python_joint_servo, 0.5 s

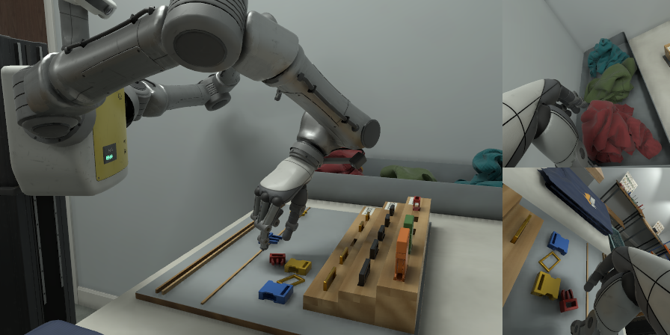R joints 101 55 -116 89 -62 99 -9, 512 -266 55, -15 10 -98, -68 -73 3, 31, tips 13 17 134, 16 81 135, 7 47 80, -11 44 71. L joints 61 73 -22 124 75 -100 56, 592 325 293, 0 0 -100, -100 0 0, 104, tips 9 10 133, 25 -112 135, 6 -113 135, -11 -113 131. Torso joints 592. Base. Camera 490 -987 329, -3 98 -19, 100 3 0
right.servo_j([1.761, 0.958, -2.021, 1.555, -1.082, 1.719, -0.160])
right.gripper.move(0.031)
right.move_thumb(0.013, 0.017, 0.134)
right.move_index(0.016, 0.081, 0.135)
right.move_middle(0.007, 0.047, 0.080)
right.move_ring(-0.011, 0.044, 0.071)
left.servo_j([1.061, 1.274, -0.391, 2.158, 1.310, -1.751, 0.974])
left.gripper.move(0.104)
left.move_thumb(0.009, 0.010, 0.133)
left.move_index(0.025, -0.112, 0.135)
left.move_middle(0.006, -0.113, 0.135)
left.move_ring(-0.011, -0.113, 0.131)
torso.move(0.592)
base.move(0.000, 0.000, 0.000)

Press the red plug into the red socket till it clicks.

right.servo_j([1.810, 0.879, -1.990, 1.660, -1.421, 1.771, -0.849])
right.gripper.move(0.028)
right.move_thumb(0.014, 0.020, 0.134)
right.move_index(0.016, 0.081, 0.136)
right.move_ring(-0.011, 0.044, 0.070)
left.servo_j([1.061, 1.275, -0.391, 2.159, 1.311, -1.751, 0.974])
